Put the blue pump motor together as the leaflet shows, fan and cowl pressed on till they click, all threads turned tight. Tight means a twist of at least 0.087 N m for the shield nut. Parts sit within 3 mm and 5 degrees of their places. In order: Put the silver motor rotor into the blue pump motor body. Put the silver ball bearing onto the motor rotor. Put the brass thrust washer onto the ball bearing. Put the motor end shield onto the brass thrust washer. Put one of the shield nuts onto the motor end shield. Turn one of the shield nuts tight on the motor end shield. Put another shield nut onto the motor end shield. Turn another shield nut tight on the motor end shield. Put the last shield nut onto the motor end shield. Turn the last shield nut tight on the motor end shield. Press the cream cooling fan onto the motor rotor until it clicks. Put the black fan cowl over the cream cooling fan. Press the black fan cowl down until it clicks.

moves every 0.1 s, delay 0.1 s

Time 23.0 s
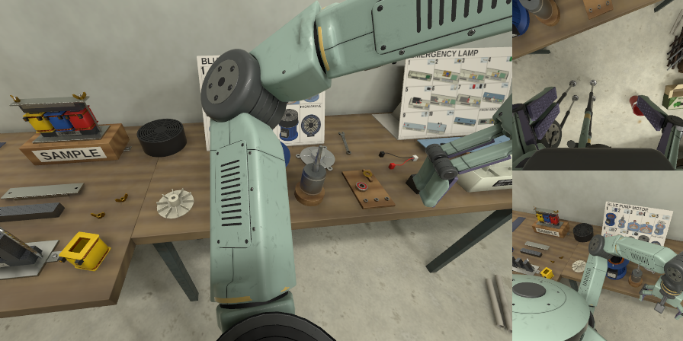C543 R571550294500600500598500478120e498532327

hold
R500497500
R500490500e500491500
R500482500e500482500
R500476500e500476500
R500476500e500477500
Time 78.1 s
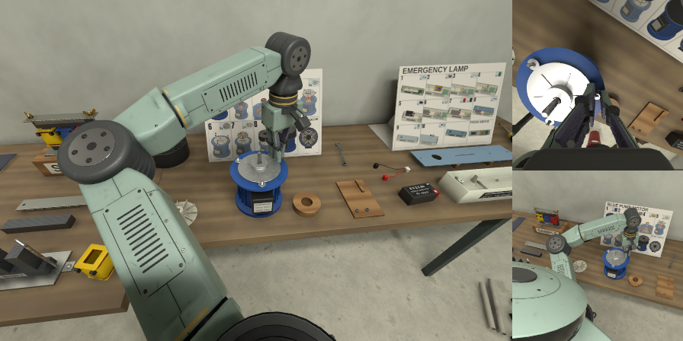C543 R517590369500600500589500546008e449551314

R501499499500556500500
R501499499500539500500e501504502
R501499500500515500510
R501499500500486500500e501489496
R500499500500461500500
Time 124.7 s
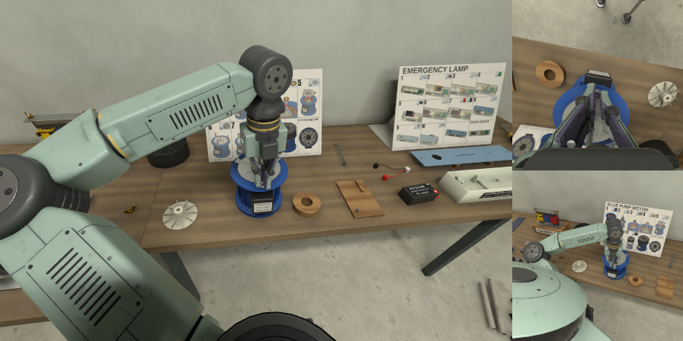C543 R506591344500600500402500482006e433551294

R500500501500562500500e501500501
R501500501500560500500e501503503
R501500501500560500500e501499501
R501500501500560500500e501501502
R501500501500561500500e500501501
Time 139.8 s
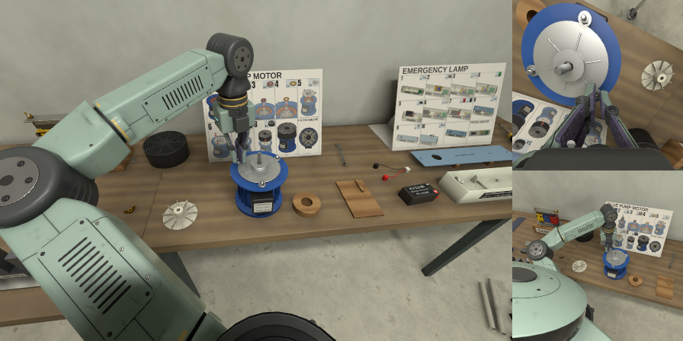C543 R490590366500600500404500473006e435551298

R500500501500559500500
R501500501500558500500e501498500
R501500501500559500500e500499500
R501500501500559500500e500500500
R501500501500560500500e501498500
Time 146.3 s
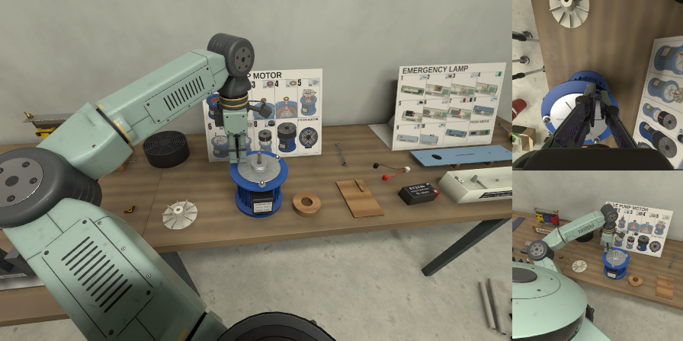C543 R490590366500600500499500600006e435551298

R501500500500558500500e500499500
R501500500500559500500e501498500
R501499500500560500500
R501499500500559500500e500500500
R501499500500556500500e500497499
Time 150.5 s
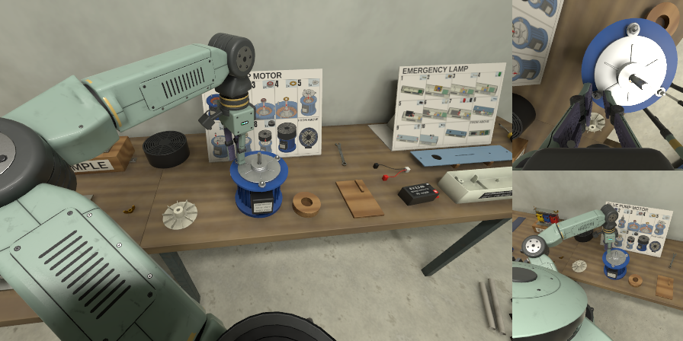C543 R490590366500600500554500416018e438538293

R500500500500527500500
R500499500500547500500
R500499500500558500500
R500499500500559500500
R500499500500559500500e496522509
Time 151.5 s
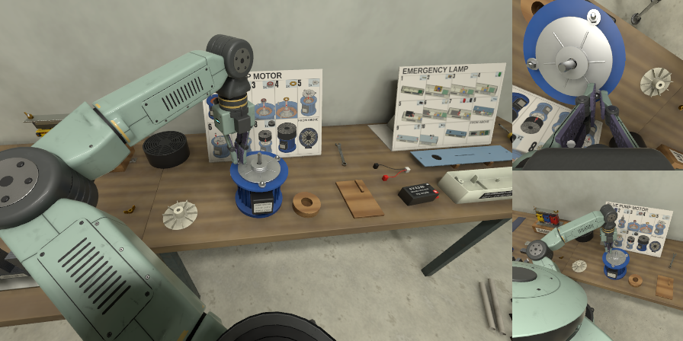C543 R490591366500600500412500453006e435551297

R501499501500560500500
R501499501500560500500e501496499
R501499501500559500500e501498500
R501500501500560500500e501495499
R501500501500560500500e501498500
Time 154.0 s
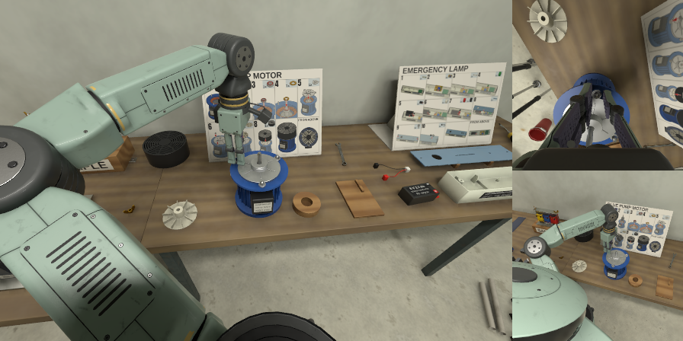C543 R490590366500600500512500599018e437542294

R500500500500439500500
R500500500500439500500e500501501
R499500500500436500500
R500501500500437499500e498504500
R499500499500437500500e500499499
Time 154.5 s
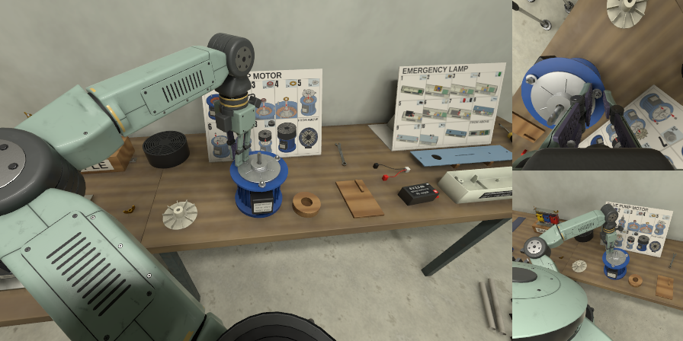C543 R490590366500600500417500556018e437542294

R500500499500437500500e499503501
R500500499500437500500e500500500
R501500499500437500500e499503501
R500501499500438500500e500499499
R501501500500438500500e500500500
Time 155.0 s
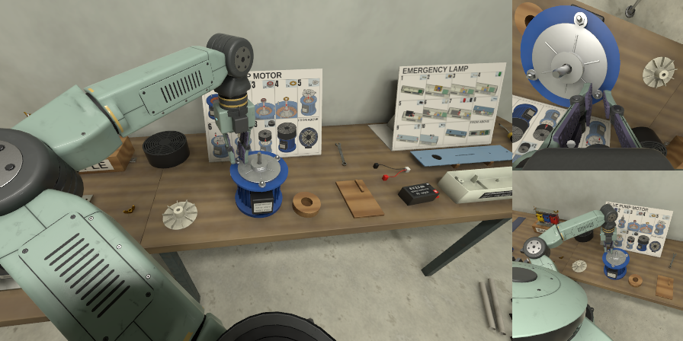C543 R490590366500600500414500448018e437543294

R500501500500438500500e501499500
R500501500500437500500e500501501
R500501500500439500500
R501501500500441500500e503490497
R501501500500450500482e501499500
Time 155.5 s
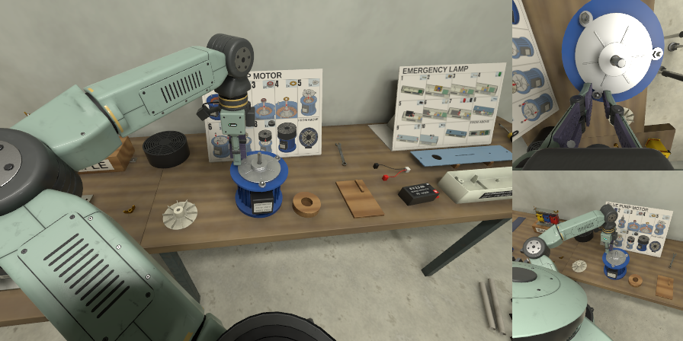C543 R490590366500600500519500402018e437540293

R501501501500471500500
R500501501500496500500
R500500500500526500500
R500500500500548500500e494519506
R500500500500558500500
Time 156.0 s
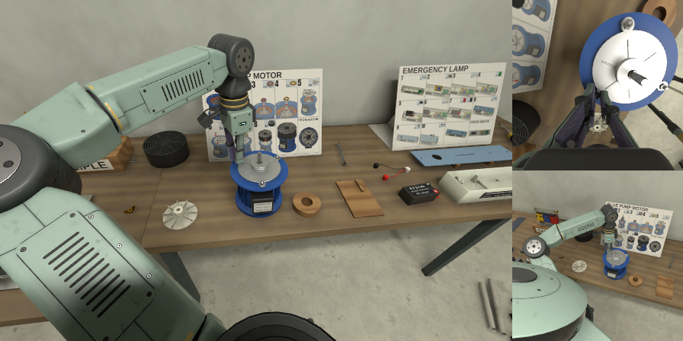C543 R490590366500600500530500405007e436544295

R500500500500561500500
R500500500500561499500
R500500500500561499500e499508503
R500500501500561500500
R500500501500560500500e500500500
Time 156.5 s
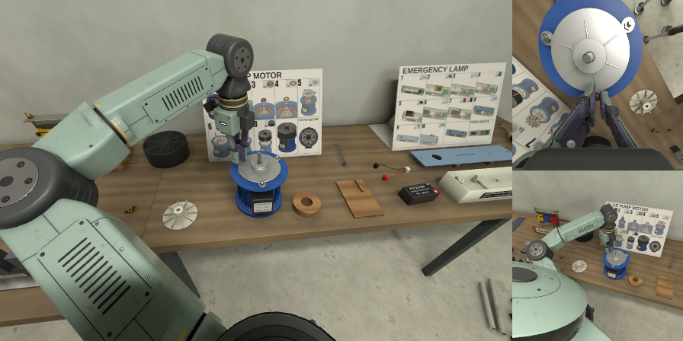C543 R490590366500600500438500422006e435550297

R500500501500560500500e500499500
R501500501500560500500
R501500501500561500500e500499500
R501500501500561500500
R501500501500560500500e501496499
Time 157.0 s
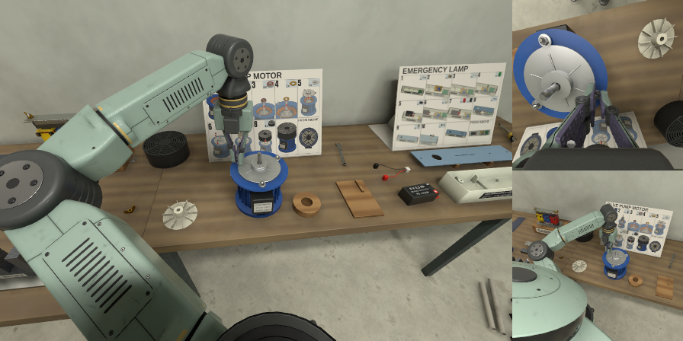C543 R490591366500600500404500528006e435552298

R501500501500561500500e501498500
R501500501500560500500e501498500
R501500500500560501500e501498500
R502501500501560501500
R502501500501561500500e500499500
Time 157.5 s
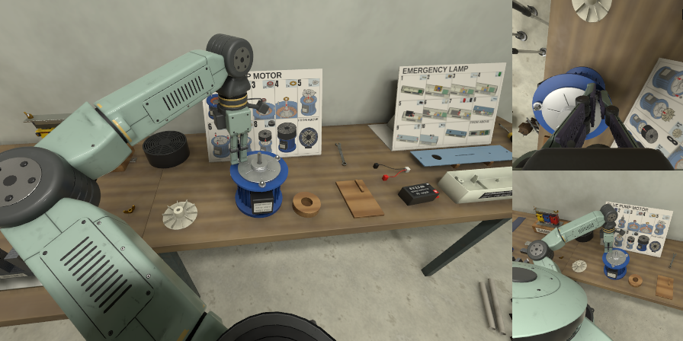C543 R490591366500600500470501595006e435551298

R502501500500562500500
R501501500501561501500e501496499
R501501500501561500500e500498498
R501501500500559500500
R501501500500545500500e500497499
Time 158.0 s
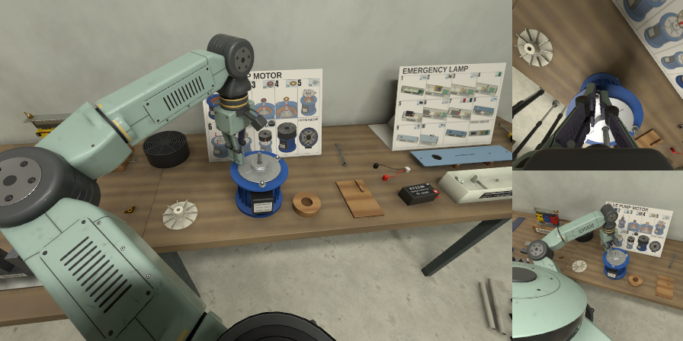C543 R490590366500600500570500571006e435551298

R501501500500530500500e501491497
R501501500501516500500
hold
hold
R501500500500500500514
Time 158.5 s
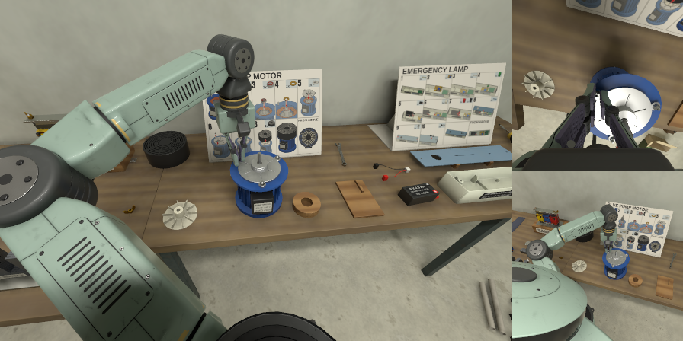C543 R490591366500600500595500531006e435550297

R501499500
hold
hold
hold
hold
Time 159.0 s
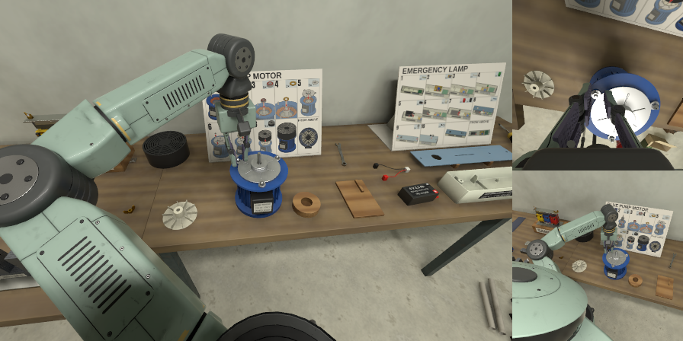C543 R491590366500600500595499531020e435550297

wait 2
R496487498
R489476495500499501540
R472478486500500500540
R453491477500500500540
R443506472500500500540
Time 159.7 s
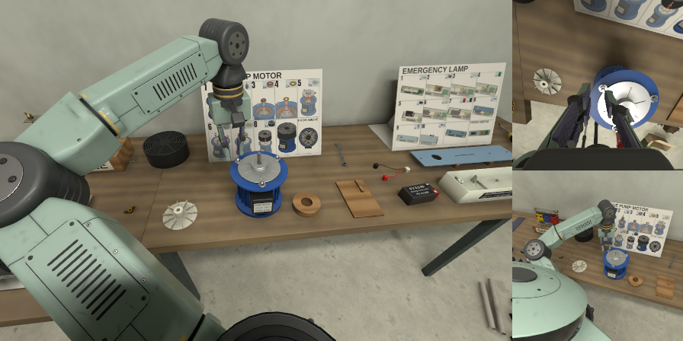C543 R485584364500600500595500532027e434547293

R443517471499500500535e477503448
R447526473e482502449
R450532474
R457540478
R466543483
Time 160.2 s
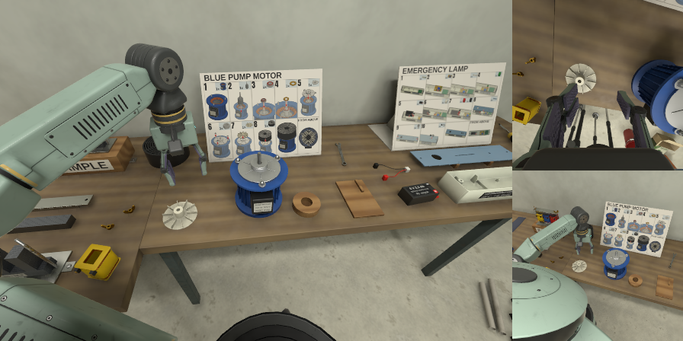C543 R457593349500600500595500532070e422552268

R482536491
R493525496
R499513499
hold
hold
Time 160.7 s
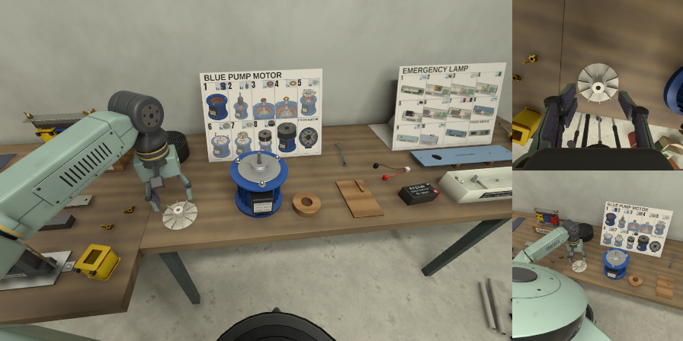C543 R448609344500600500595500532070e419562260

hold
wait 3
R501509500500500500470
R502517499
R502521499
R501518499
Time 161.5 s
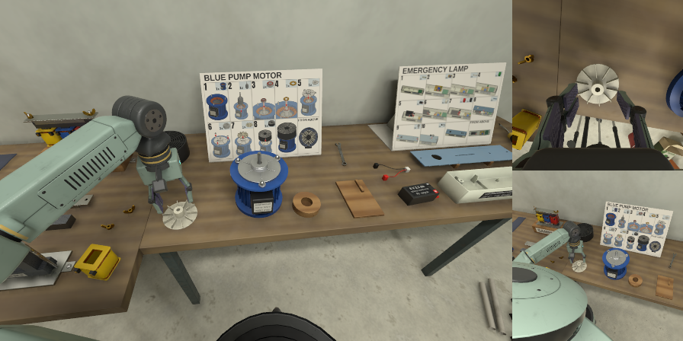C543 R448612344500600500595500532062e418563260

R500515499
R500512500
R500508500
R500505500500500500475
hold
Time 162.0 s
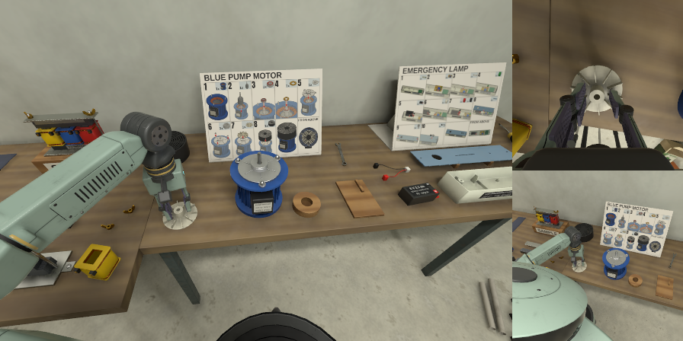C543 R448619344500600500595500532039e418567259

hold
hold
hold
R500486500
R501470500
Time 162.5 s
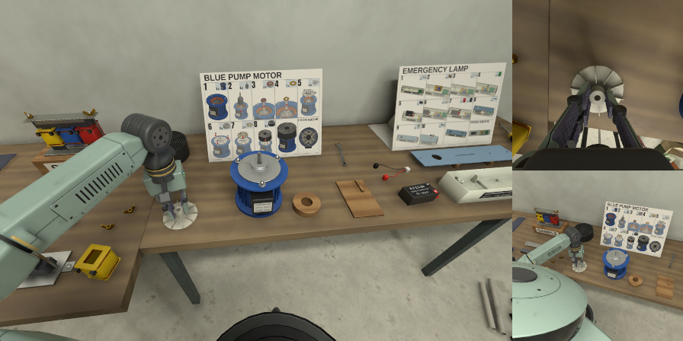C543 R448620344500600500595500532024e418567259

R506453501
R514446504
R526444508
R538449510
R546454512
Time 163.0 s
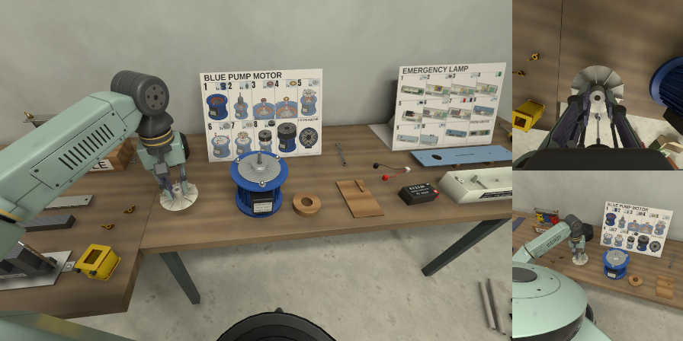C543 R456594346500600500595500532023e422552267

R549458513e520468531
R550461514500499500500e522470532
R553463515e524478538
R554468515e524489542
R556472516
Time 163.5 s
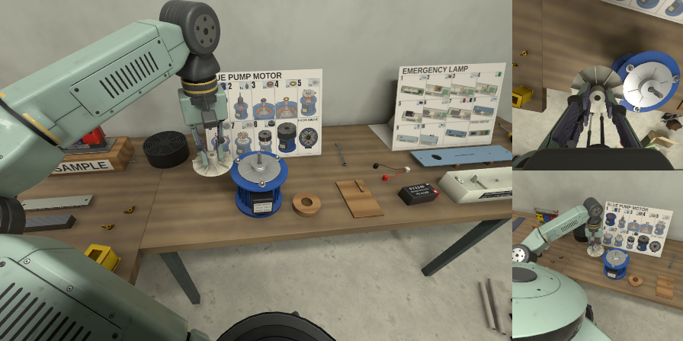C543 R479575352499600500595501533023e431540281

R554484515
R550496513
R531509509
R512516504
R501513500
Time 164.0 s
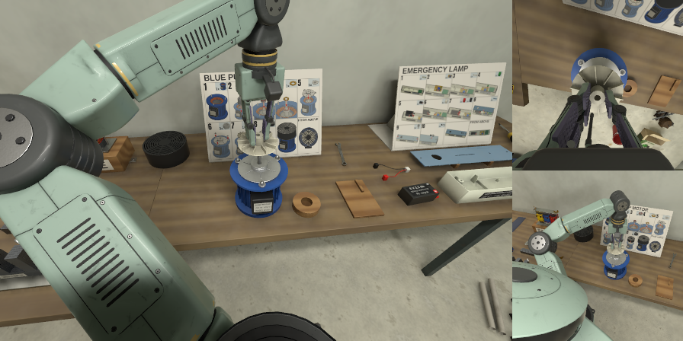C543 R504569359499600500595501532023e444535299

hold
hold
hold
R499506500
R499512500
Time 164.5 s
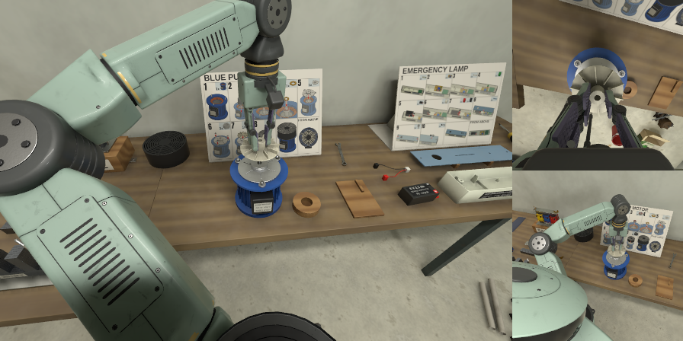C543 R505572359500600500595500532023e443537299

R500513501
R500509501
hold
R500501500
hold
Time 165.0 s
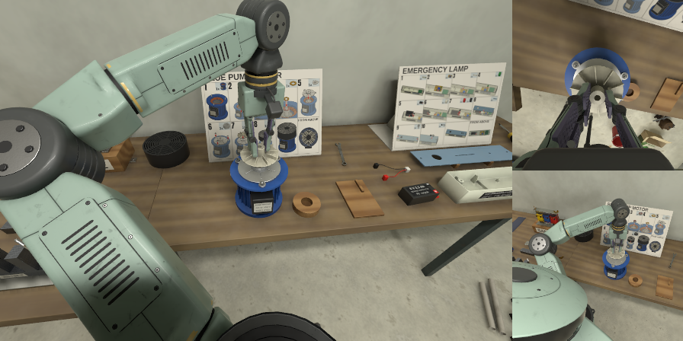C543 R505577360500600500595500532023e442539299

hold
R500510500
R500519500
R500522500
R500518500
R500517500
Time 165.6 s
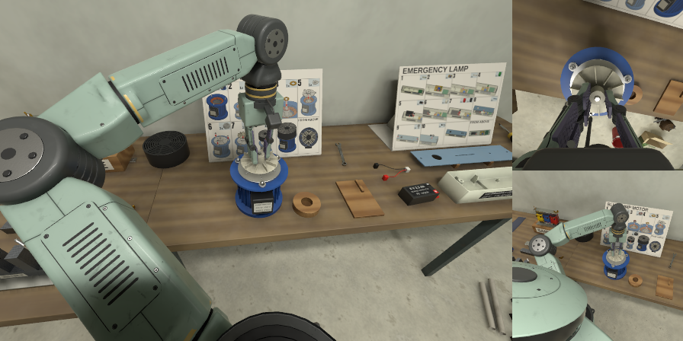C543 R505582360500600500595500532023e441542299

R500521500
R501521500
Re497505499
hold
hold
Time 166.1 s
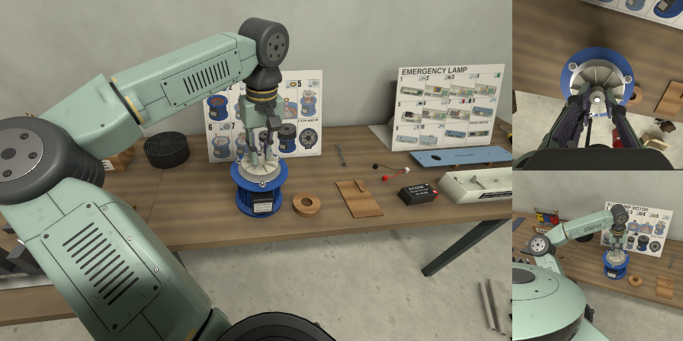C543 R505583360499600501595500533023e441542300

R500514501
R500508501
R500503500
R501499500
R501498500
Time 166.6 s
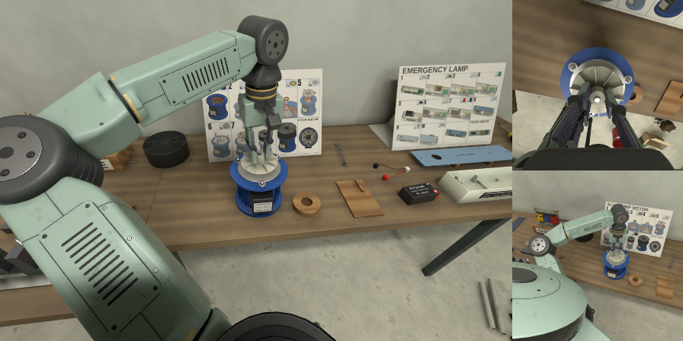C543 R505583360500600500595500533023e441541299

hold
R500498499500500499500
hold
hold
hold
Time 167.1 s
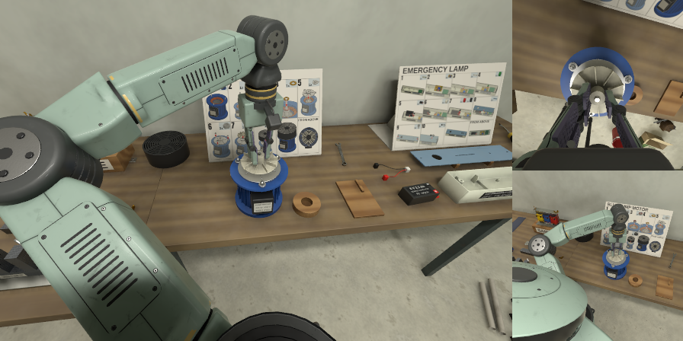C543 R505583359500600500595500533023e441541299

R501499500
R501500500500500500517
hold
hold
hold
hold
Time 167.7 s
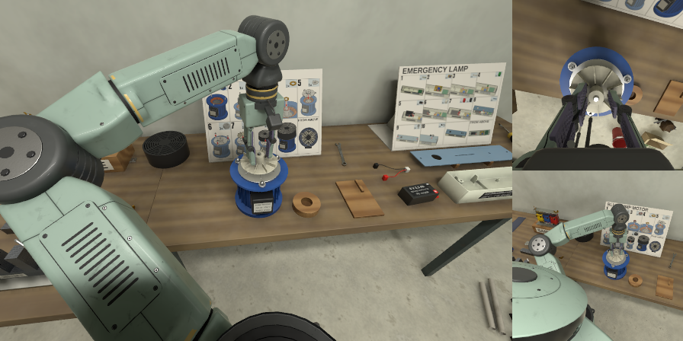C543 R505583360500600500595500533040e441541299

hold
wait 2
R500488500
R500477500
R500475500
R500482500
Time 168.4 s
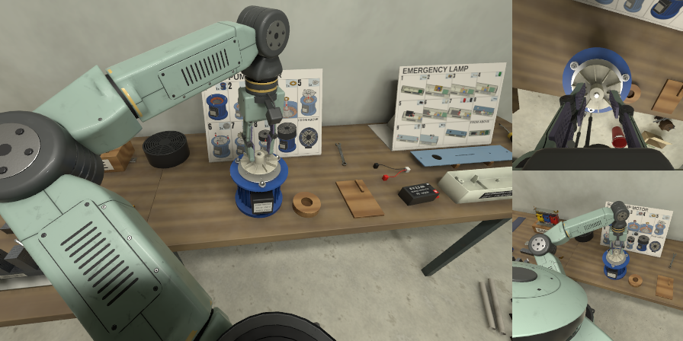C543 R505578360500600500595500533040e442539299

R500490500
hold
hold
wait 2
B501501501
B506506511
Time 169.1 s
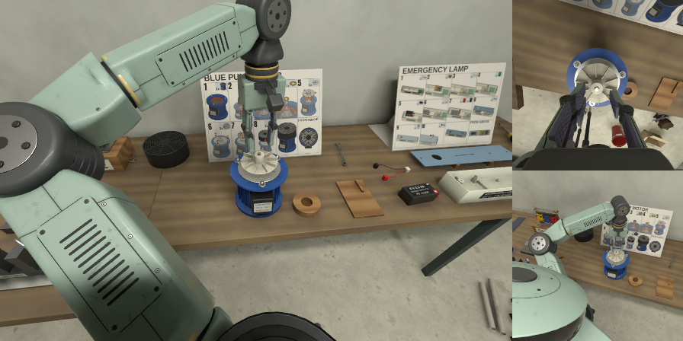C543 R505573360500600500595500533040e443537299

B514515527
B521524541
B524528545
B520523538
B512513522
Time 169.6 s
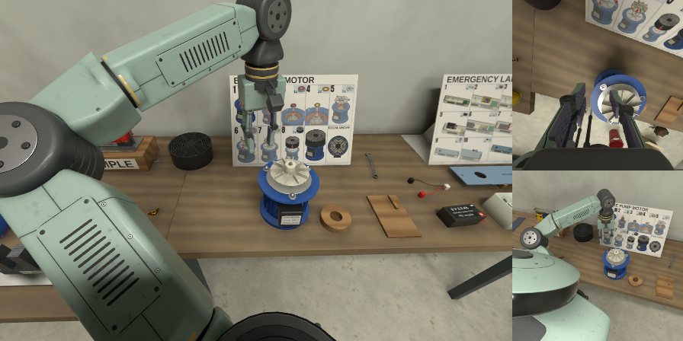C543 R505573360500600500595500533040e443537298

R501499498500500500500
R502498498
hold
hold
hold
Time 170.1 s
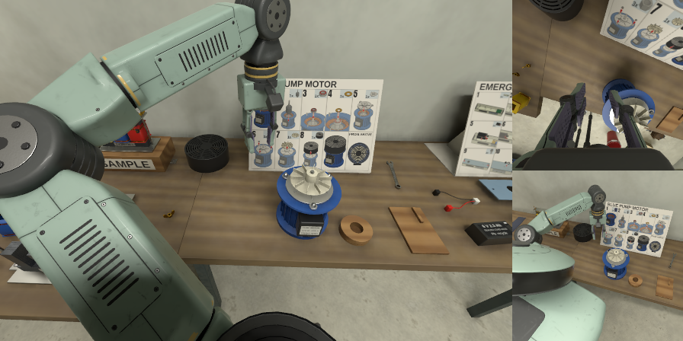C543 R505573360500600500595500533040e443537299

hold
R495501505500487500500
R490504511500474500500
R484505516500461500500e500499499
R482506518500453500500e499503501
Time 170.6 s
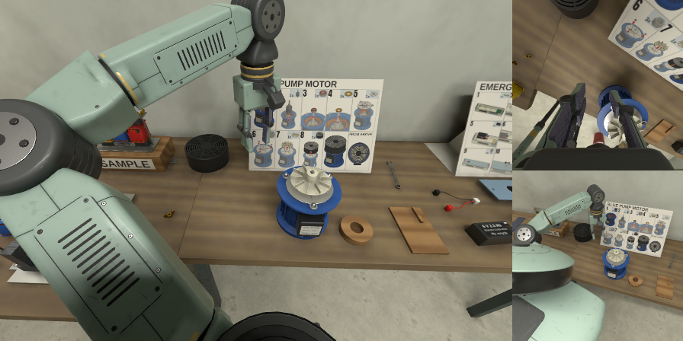C543 R502574362500600500584500555040e443536298

R481507520500449500500e501499500
R480507521500449500510e500504504
R480506520501449500500e500505504
R480508521501448500500
R481507520500449501500e503501504
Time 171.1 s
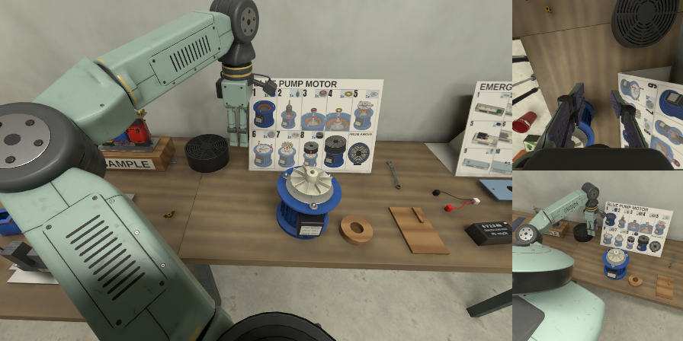C543 R492577373500600500507500600048e443538300

R481507520500448501500e502505507
R481508520500449500500e503503506
R480508520501449500500e505498504
R481507520501449501500e506497504
R480507520501448501500e504506509
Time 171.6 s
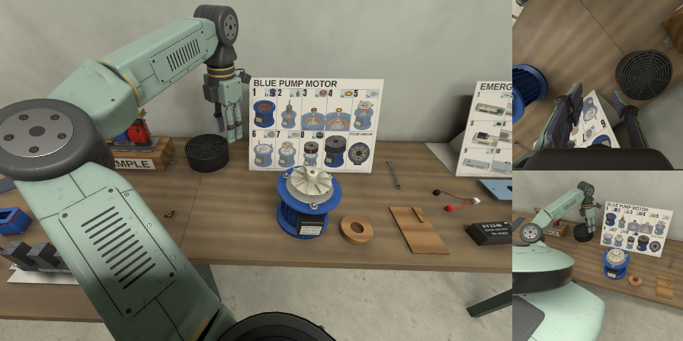C543 R481581384500600499423501564050e445538302

R481508520501449500500e503509511
R481509520500448500500
R481509520500448500500
R481509520501448501500
R480510520501448501500
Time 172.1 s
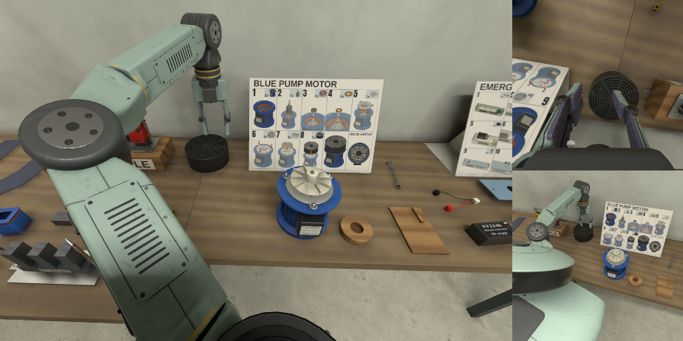C543 R471586394501600499403500476050e448541308

R481510520501449500500
R481511520500447500500
R482512519500448501500
R484514517500450501500
R485516515501453501500
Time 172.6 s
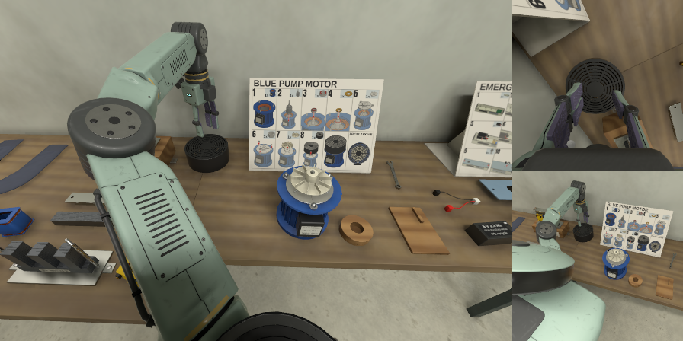C543 R461592404500600499461499408050e454543314

R491517510501468500500
R496516504501485500500
R500509501
hold
R500500500500500500500
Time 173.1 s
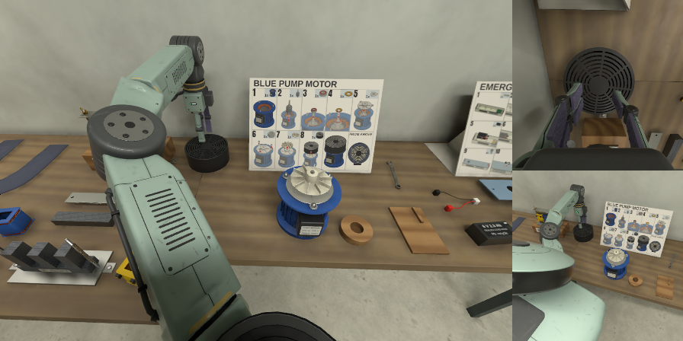C543 R458598408500600500499500400050e456547318

hold
hold
R501509499
R501517498
R500520498
R500517500
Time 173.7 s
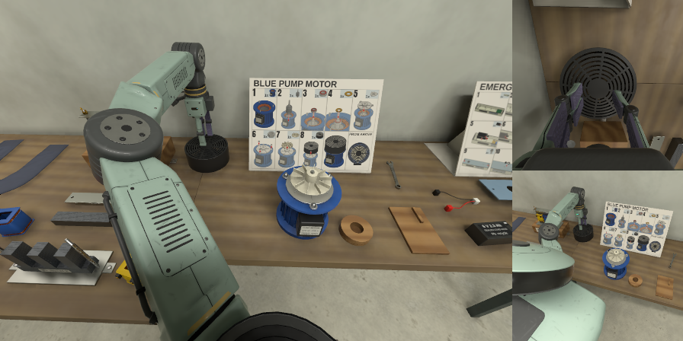C543 R458603407500600500499500400050e454548317

R501514500
R501511500
R500506500
hold
hold
R503502489
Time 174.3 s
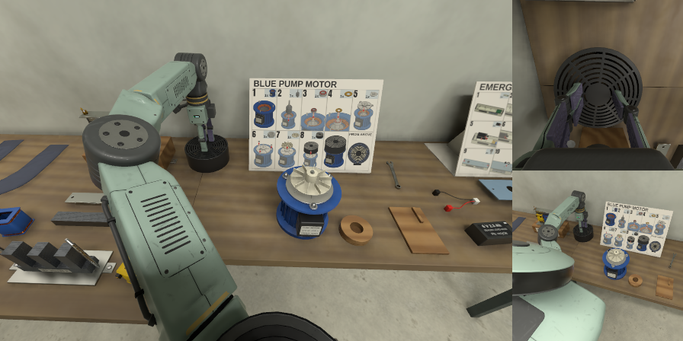C543 R458608407500600500499500400050e453551317

R506502477
R509503468
R510503466e475497473
R510502466e476502475
R510503466e478504476
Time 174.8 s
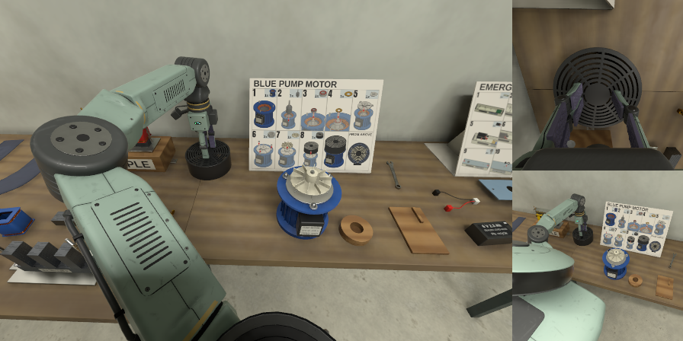C543 R462608396500600501499501400050e444547307

R511502465e479505476
R510502466e483502478
R510503465e484502477
R510502464e483508478
R510502465e485509480
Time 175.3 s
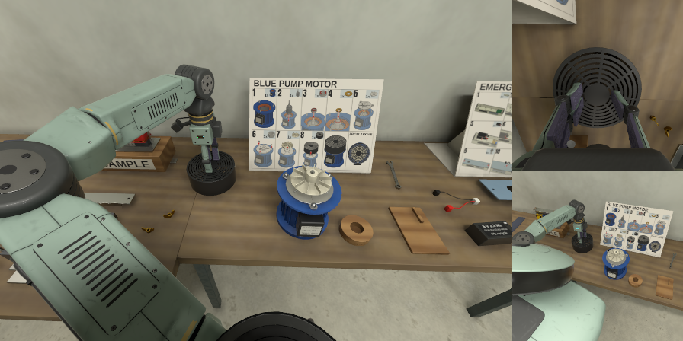C543 R467608379500600501499501400050e434547294

R510502467
R511502466
R511502465
R510502466
R510502465
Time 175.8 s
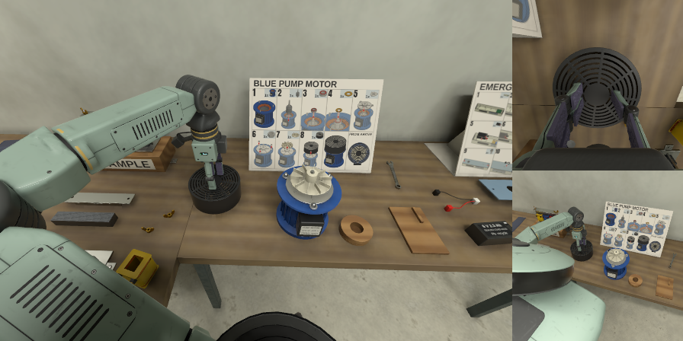C543 R472608362500600501499501400050e428548282

R511502465
R511502465
R510502466
R510502466e492510482
R511502465e490519485
